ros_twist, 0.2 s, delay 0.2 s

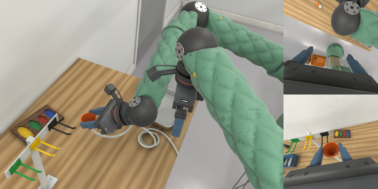R 852 231 354, 82 -11 -56, -14 -99 0, 48. L 580 276 514, 0 0 -100, 0 -100 0, 110. Camera 608 787 1057, 11 -71 -70, -97 -23 8

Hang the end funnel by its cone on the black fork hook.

right_twist: {linear: {x: 0.094, y: 0.028, z: -0.013}, angular: {x: 0.00, y: 0.00, z: 0.00}}
right_gripper: {position: 0.040}
left_twist: {linear: {x: 0.002, y: 0.000, z: -0.001}, angular: {x: 0.00, y: 0.00, z: 0.00}}
left_gripper: {position: 0.110}
